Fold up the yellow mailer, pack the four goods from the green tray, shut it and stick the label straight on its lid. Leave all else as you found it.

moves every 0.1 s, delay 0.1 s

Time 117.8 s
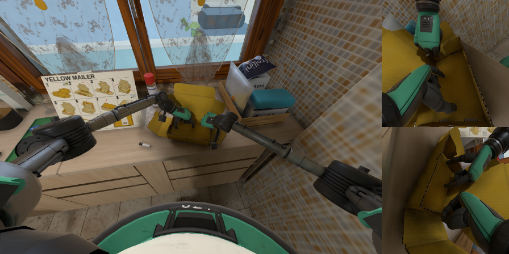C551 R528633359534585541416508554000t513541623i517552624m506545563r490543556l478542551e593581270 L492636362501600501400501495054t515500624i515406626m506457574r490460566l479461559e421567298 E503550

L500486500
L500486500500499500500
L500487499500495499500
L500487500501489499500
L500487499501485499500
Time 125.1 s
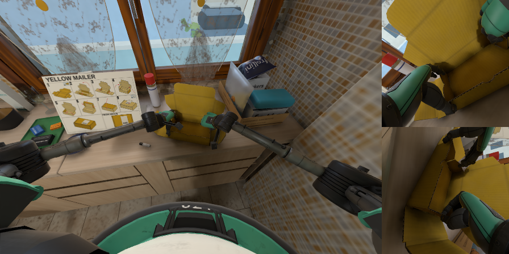C551 R528633360534585541416508554000t514541623i517552624m506545563r490543556l478542551e592581271 L475632359503599515476515404090t514499624i521402625m504386620r487391620l472393600e399571281 E503550

L501504504t502479502i500507502m500514505
Lt502477502i500506502m500515504r500505501l500503502
Lt502476501i500505502m500516504
Lt503471500i500509502m500521504r500502500l500502501
L501506502t504477500i500506501m500519504r500506500l500505503
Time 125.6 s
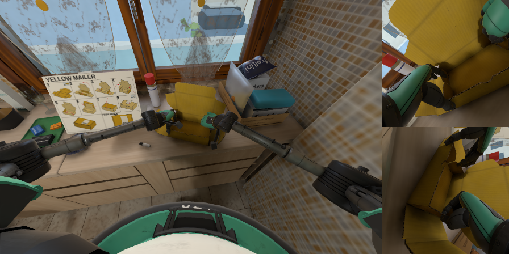C551 R528633360534585541416508554000t515541623i517552624m506545563r490543556l478542551e592581271 L475632360503599515476515404078t512493626i520412628m505388622r488397622l472398603e399570282 E503550

Lt504489501i500498500m500516504
Lt502533496i501481497m499496500r500498500l500499499
L501497501t503546491i501476494m499486498r500491499l500492496
L500494501t501542488i500478492m499482495r500485496l501491494
L500492501t500518493i500486494m500487495r500488496l500491494
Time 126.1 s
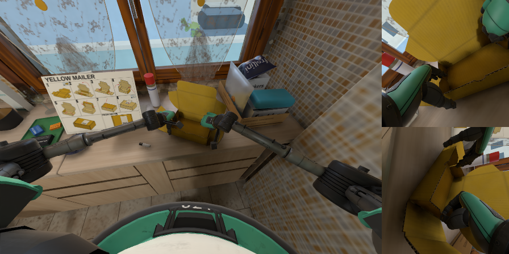C551 R527633359534585541416508554000t516541624i517552624m506545563r490543556l478542551e592581270 L475632360503599513476513404096t516512623i521399626m504394625r487395621l472397603e399570282 E503550

L501494502t499502498i500490495m500494497l500493495
L499495504500503500500i500493496
L497496506500507500500i500495497m500501500
L497498506500506500500i500496497
L500499505500503500500i500496497
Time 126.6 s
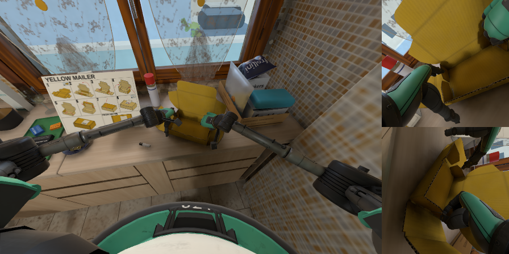C551 R527633359534585541416508554000t516541624i517552624m506545563r490543556l478542551e592581270 L474629361504599512471513405096t515520619i521391623m504386621r487386618l472388597e398568282 E503550

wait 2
Li501496497
Li501496497
Li501496497
L500501503500501500500i500496497
L500501506500503500500i500496497
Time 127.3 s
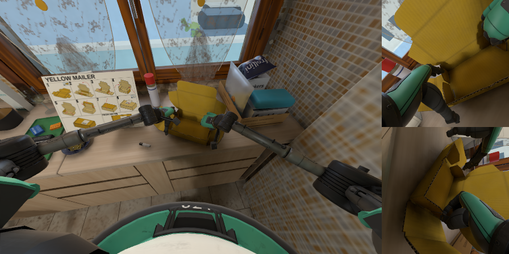C551 R528633359534585541416508554000t516541624i517552624m506545563r490543556l478542551e592581270 L475629362504599512470513406096t515520619i521390623m504386621r487386618l472388597e398568282 E503550

L501501509500505500500i500496497
L501501510500505500500i500496497
L501504509499504500500i500496497
L501508506i500496497
L501511503500501500500i500496497
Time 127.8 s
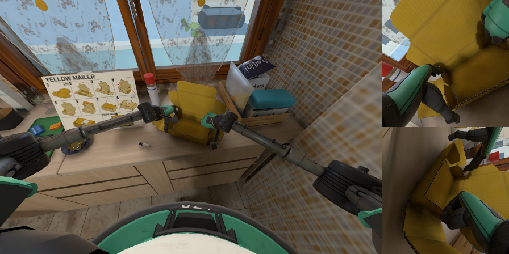C551 R528633359534585541416508554000t516541624i517552624m506545563r490543556l478542551e592581270 L475630366504599512463512408096t515520619i521390623m504386621r487386618l472388597e400568284 E503550

L500512501i500496497
L500513500i500496497
L500516500i501496497
L499516501i501496497m501500502
L499515501i501496497
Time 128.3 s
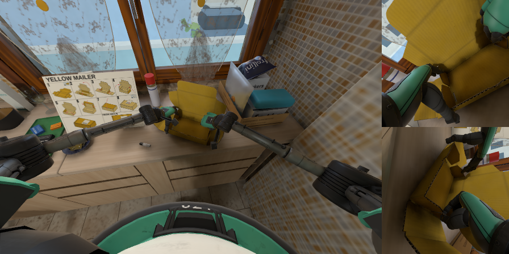C551 R528633360535584541416508554000t516541623i517552624m506545563r490543556l478542551e592581271 L475633367506599516463517409096t515520619i521390623m503385619r487386618l472388597e400570284 E503550

Li500496497m501501503
Li500496497
Li500496497m501501504
Lt500498501i500502501m501499502r500504502l500503502
Lt500492505i500507503m500504505r500507503l500508506
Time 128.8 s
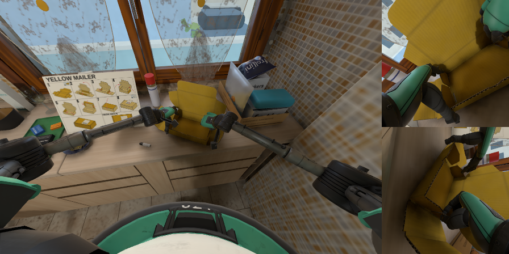C551 R528633360535584541416508554000t516541623i517552624m506545563r490543556l478542551e592581271 L475633367506598517463518409096t515520619i521391623m504385620r487386618l472389597e400570284 E503550

Lt500489505m500511505l500509506
Lt500495503m500511506r500505502l500505503
Lt500499500i500499500m500505503r500504501l500502502
Lt500492503i500502501m500502501
Lt500491503i500503501r500503500
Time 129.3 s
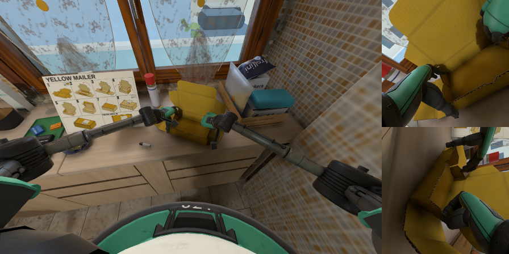C551 R528633360534585541416508554000t516541623i517552624m506545563r490543556l478542551e592581271 L475633367506598518463519409096t515512623i521396625m503386621r488395621l472397603e400570284 E503550

L499515500t500490503i500504501m501503501
Lt500491502i500504501m501506503r500502500l500502501
Lt500492502i500504501r500502500
Lt500493501
Lt500493501i500503500m500507504
R501507500t509524489i504481491 Lt500492501i500502500
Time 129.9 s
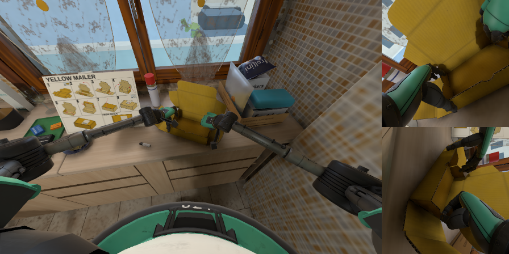C551 R528633360535584541416508554000t516541623i517552624m506545563r490543556l478542551e592581271 L475633367506598517463518409092t515501626i521404627m504385619r488398621l472399604e400570284 E503550

R501504502499500500500t501502499i500498499 Lt500491502i500502501m500508505
R500501502t500499500i500501500 Lt500490502i500502501m501509505
R499498501500500500500t500499500i500501500 Lt501489502i500503501m501510505
R497491499t501498500i500501500 Lt501489501i500503500m501512504
R493480494t501498500i500502500 Lt502489501i500503500
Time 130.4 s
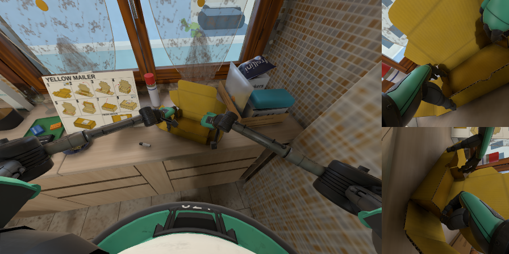C551 R527631359535584541416508554000t515538624i516555625m506545563r490543556l478542551e592581270 L475633367506598517463518409087t514496627i521408628m504381619r488398621l472399604e400570283 E503550

R491473493500501501500t500496500i499504500m500500501 Lt501490501m500515505
R493473495499502502500t500489500i499511500m500500502r500500503l500499501
R497475498498506504500t499484500i499516500m500499507r500499504l501498505 Lm500515505
R499476500498510507500t499481500i499520500m500499504r500498507l500498504e502496502
R503478499498514509500t499485500m500499507l501498506
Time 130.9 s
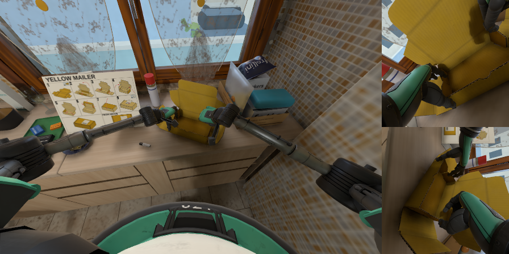C551 R524618356532587537420504560020t515523624i515571625m506544568r490542560l478540554e594579271 L475633367506598516463518409085t515494627i521409628m504379619r488398621l472399604e400570284 E503550

R508480496498515510500m500500506r500500503
R513484492497515511500r500500502l501499504
R516488490497515511500r500500502
R518490489498515510500
R519493489498515510500i500500501
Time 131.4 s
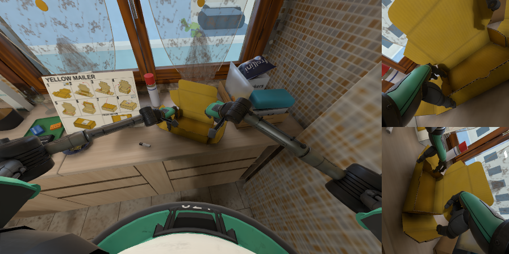C551 R530610350524593527439493579033t515514624i515579625m506544574r490541565l479539559e599580265 L475633367506598516463517409084t515494627i521409628m504379619r488398621l472399604e400570284 E503550

R520494489497515510500r500499501
R520495489497515510500
R520495489497515510500
R520495489498515510500
R517495492498512509500
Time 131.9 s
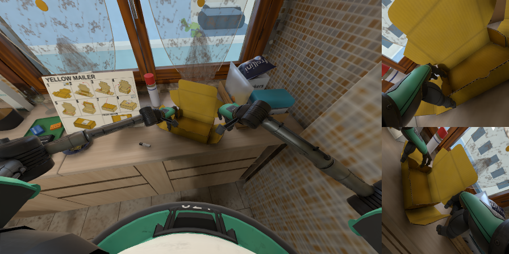C551 R540607343512597519464487592033t515514624i515579626m506544574r490540566l479539559e606579256 L475633367506598516463517409084t515493627i521409628m504378619r488398621l472399604e400570284 E503550

R509498496
R503500500499502501500
R500501502
hold
hold
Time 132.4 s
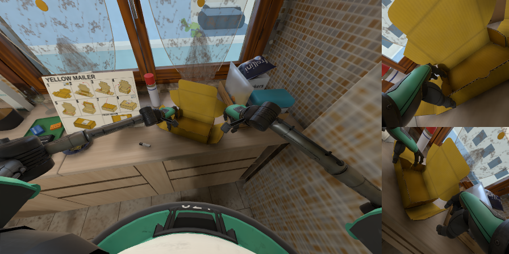C551 R542606342509598517470486594033t515514624i515579626m506544574r490540566l479539559e607578253 L475633367506598516463517409084t515493627i521409628m504378619r488398621l472399604e400570284 E503550

hold
hold
R500500501
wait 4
Lt501494500i500499500
Lt501495500
Lt501496500i500499500
Lr500501500l500501501
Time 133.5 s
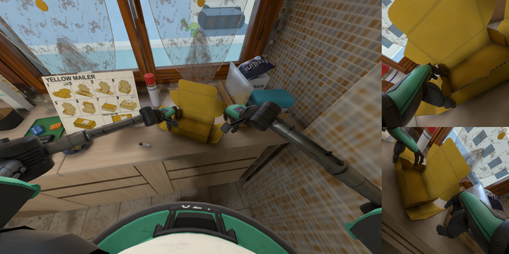C551 R543606341509598517470486594033t515514624i515579626m506544574r490540566l479539559e607578253 L475634367506598516463518409085t515493627i521408628m504378618r488398621l472399604e400570284 E503550

hold
Lt500497500i500499500
Rt500500501i501502500m500500501
Rt500494502i502508501m499500512
Rt500485501i505515501m498509532
Rt500478499i507522499m499537547
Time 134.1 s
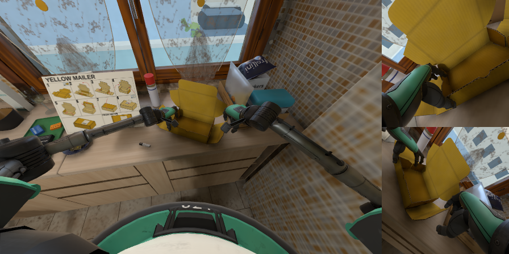C551 R543606341509598517470486594038t515511625i516584626m506543581r490540566l479539559e607578253 L475634367506598517463518409086t515494627i521407628m504378618r488399621l472400605e400570283 E503550

Rt501480497i506516498m501560538
Ri504511497m502547519
Rm502528502
Ri501503499m500511499
Rm500507500
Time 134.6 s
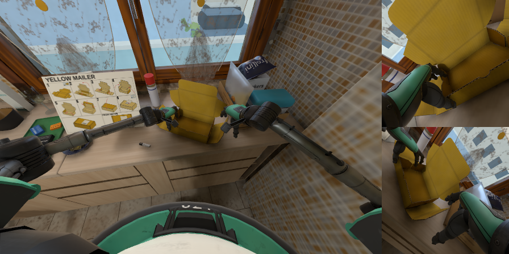C551 R543606341509598517470486594096t515488623i523605624m506601625r490540566l479539559e607578253 L475634367506598517463518409086t515494627i521407628m504378618r488399621l472400605e400570283 E503550

hold
hold
hold
Lt500497501m500514505
Lt500501500i500498500m500516506r500499501l500499500
Lt500510498i500492498r500497501l500498499
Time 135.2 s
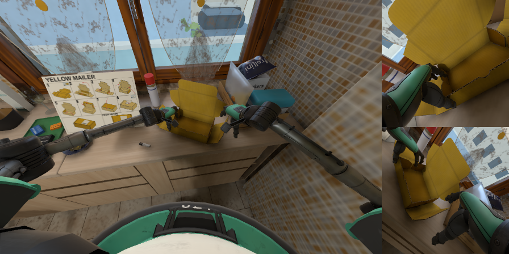C551 R543606341509598517470486594096t515488623i524606624m506606625r490540566l479539559e607578253 L475634367506598517463518409087t515494627i521406628m504378619r488399621l472400605e400570283 E503550

Lt500516496i500489497r500496500l500496498
Lt500516497m500517507r500497500
Lm500520508
Lm501523508r500499500
Lm501525507
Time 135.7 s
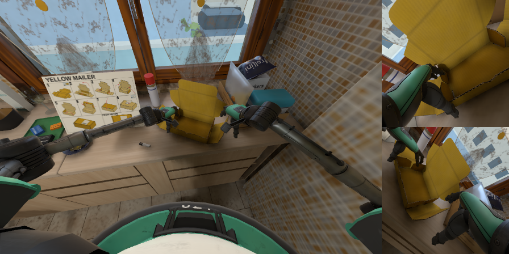C551 R543606341509598517470486594096t515488623i524606624m506606625r490540566l479539559e607578253 L476633367506598517463518409096t515512623i521398625m504379621r488394622l472396603e400570283 E503550

Lm501529507
Lt500498501m501531507
Lm501534506
Lm501536505
Lm501537505
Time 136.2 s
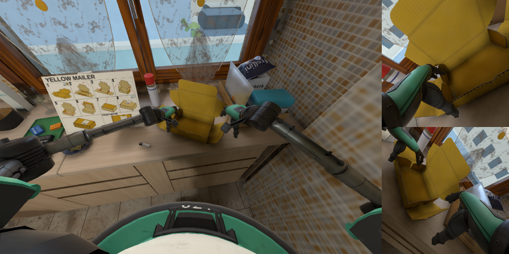C551 R542606341509598517470486594096t515488623i524606624m506606625r490540566l479539559e607578253 L476633368507598518463519409096t515511623i521397625m504383622r488394622l472396602e400570283 E503550

Lm501539504
Lt500497501i500501500m500517503r500504500l500503502
Lt500493502i500503501m500510502
Lt500490502i500504501m500509501
Lt500493501i500501500m500510502
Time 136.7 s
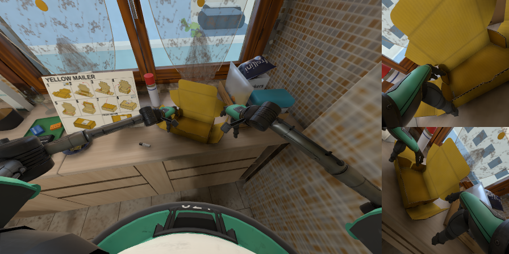C551 R543606341509598517470486594096t515488623i524606624m506606625r490540566l479539559e607578253 L476633367507598517463519409096t515506625i520401626m504382621r488398622l472399604e400570283 E503550

Lt500497501m500513504r500502500l500502501
Lt500503500i500496499r500497500l500497498
Lt500504499i500495499r500496500
Li501500500r500503500l500502501
Lt500501500i500502500
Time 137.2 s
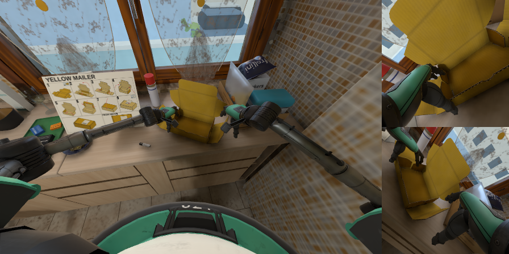C551 R543606341509598517470486594096t515488623i524606624m506606625r490540566l479539559e607578253 L475633367506598517463518409096t515507624i521398626m504380620r488396622l472397603e400570283 E503550

hold
Lt500501500i500499500
Lt500503499i500495499r500493500l500495497
hold
Lm500514505
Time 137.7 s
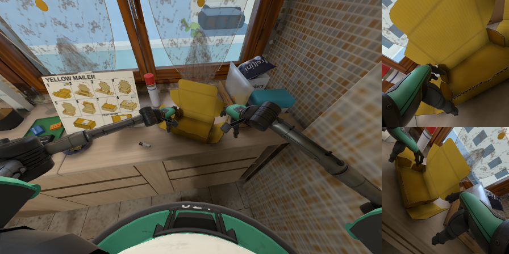C551 R543606341509598517470486594096t515488623i524606624m506606625r490540566l479539559e607578253 L475633367506598517463518409096t515509624i521397625m504380620r488396622l472398603e400570283 E503550

Lt500503499i500498499m500513504l501500500
Lm501515505
Lm501518506
Lm501520506l500499500
Lm501522506
Lm500524507
Lm500526507
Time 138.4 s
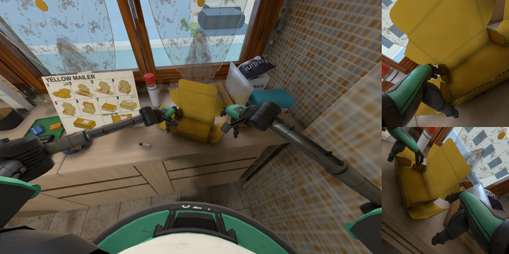C551 R543606341509598517470486594096t515488623i524606624m506606625r490540566l479539559e607578253 L475633367506598517463518409096t515512623i521399626m504381621r488394622l472397603e400570283 E503550

Lt500501500i500498499l500499499
Lt500497501i500499500m500516505r500503500l500502501
Lm501514504
Lm501513503l500500501
Lt500502500
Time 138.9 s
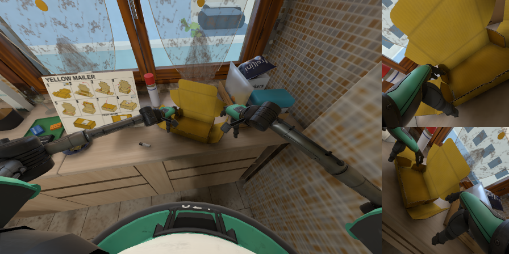C551 R543606341509598517470486594096t515488623i524606624m506606625r490540566l479539559e607578253 L476633367506598517463518409096t515510624i521398625m504381621r488397622l472398603e400570283 E503550

Lm500513504l500501500
hold
Li500498500m500514504
Lt500495501i500501500m500509502l499497499
Lt500491502i500503501m500510502
